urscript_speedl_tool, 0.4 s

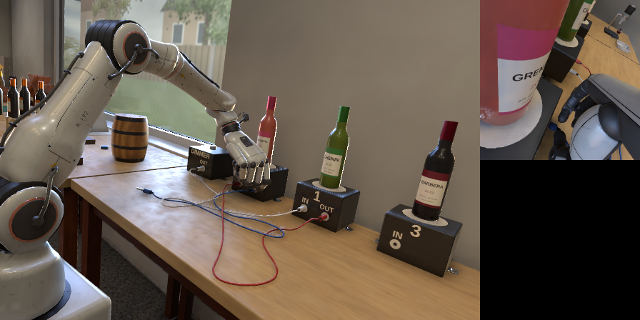R 73 306 978, 6 98 17, 74 7 -67, 6, tips 22 47 154, 26 86 157, 9 63 97, -14 59 85, -32 57 76. Base. Camera 348, 3 21 98, 99 -13 0

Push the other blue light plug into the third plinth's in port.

speedl(in_tool([-0.098, -0.042, -0.052, 0.05, -0.03, -0.37]), a=5)
rq_move(245)
set_thumb([0.002, 0.002, 0.001])
set_index([-0.002, 0.000, 0.000])
set_middle([-0.002, -0.001, 0.015])
set_ring([-0.002, 0.004, 0.013])
set_little([0.003, -0.003, 0.011])
set_base([0.000, 0.000, 0.000])
